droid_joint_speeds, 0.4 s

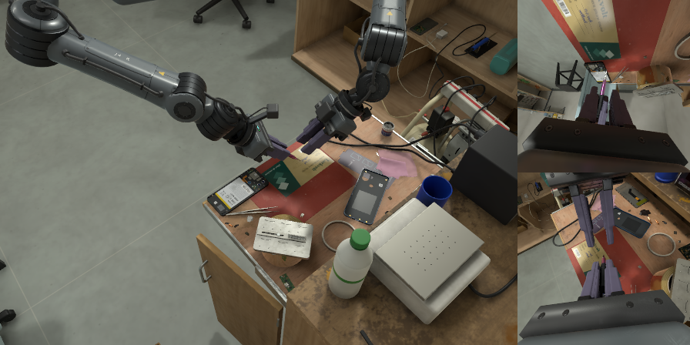R joints 93 5 -117 79 -21 15 -98, 509 180 888, 0 69 -73, 100 3 3, 11. L joints 87 60 -104 93 -48 33 40, 509 240 896, 0 -68 -74, 100 0 0, 24. Torso joints 373. Camera 1137 -42 1696, -58 15 -80, 27 96 -1

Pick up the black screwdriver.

[0.27, -0.06, -0.24, 0.11, -0.15, 0.09, -0.40, 1.00, 0.03, 0.02, 0.00, 0.00, -0.04, 0.02, -0.02, 0.75, 0.000]
